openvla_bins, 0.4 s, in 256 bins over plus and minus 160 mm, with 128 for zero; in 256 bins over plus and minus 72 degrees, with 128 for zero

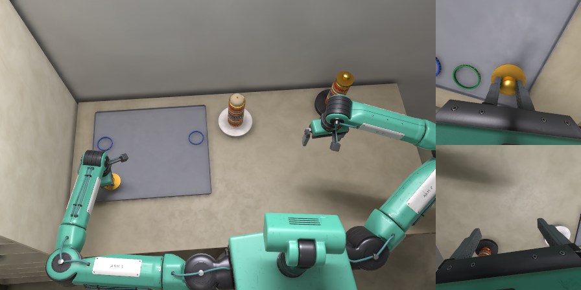R 360 -18 1335, 0 41 91, -99 13 -6, 110. L -429 140 1538, 0 41 91, 25 88 -40, 29. Base. Camera 2281, 0 -41 -91

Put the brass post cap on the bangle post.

128 128 128 128 128 128 255 172 82 88 128 128 127 40 128 128 128
